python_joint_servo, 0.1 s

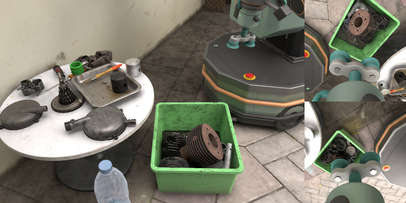R joints 142 9 67 99 63 -48 54, 458 -24 575, 1 6 -100, -79 -61 -4, 40. L joints 162 -14 -47 128 -40 -41 73, 381 368 532, 8 -8 -99, 100 -2 8, 40. Torso joints 83. Camera 760 931 853, -17 -77 -61, -96 26 -6
right.servo_j([2.479, 0.161, 1.164, 1.726, 1.098, -0.839, 0.951])
right.gripper.move(0.040)
left.servo_j([2.825, -0.239, -0.828, 2.240, -0.698, -0.723, 1.274])
left.gripper.move(0.040)
torso.move(0.083)

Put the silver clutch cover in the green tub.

right.servo_j([2.481, 0.177, 1.168, 1.751, 1.096, -0.814, 0.969])
left.servo_j([2.816, -0.234, -0.819, 2.232, -0.701, -0.710, 1.267])
